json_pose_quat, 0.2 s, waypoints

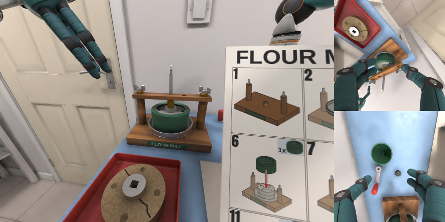R 460 -422 952, -1 -1 -100, -92 39 0, 78, tips 0 -48 145, 12 47 147, -12 47 147. L 487 62 1056, 16 -40 -90, 93 37 0, 55, tips 0 36 146, 12 -36 147, -12 -36 146. Base. Head -14 24. Camera 197 -23 1066, 88 -23 -41, -25 -97 0
{"right": {"position": [0.460, -0.422, 0.952], "rotation": [0.007, 0.552, -0.834, 0.003], "gripper": 0.078, "thumb": [0.000, -0.048, 0.145], "index": [0.012, 0.047, 0.147], "middle": [-0.012, 0.047, 0.147]}, "left": {"position": [0.487, 0.062, 1.056], "rotation": [0.182, 0.549, 0.807, -0.124], "gripper": 0.055, "thumb": [0.000, 0.036, 0.146], "index": [0.012, -0.036, 0.147], "middle": [-0.012, -0.036, 0.146]}, "base": [0.000, 0.000, 0.000], "head": [-0.250, 0.420]}

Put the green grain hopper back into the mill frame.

{"right": {"position": [0.462, -0.456, 0.934], "rotation": [0.006, 0.552, -0.834, 0.006], "gripper": 0.079, "thumb": [0.000, -0.049, 0.145], "index": [0.012, 0.048, 0.147], "middle": [-0.012, 0.048, 0.147]}, "left": {"position": [0.488, 0.062, 1.057], "rotation": [0.182, 0.548, 0.807, -0.123], "thumb": [0.000, 0.037, 0.146]}}
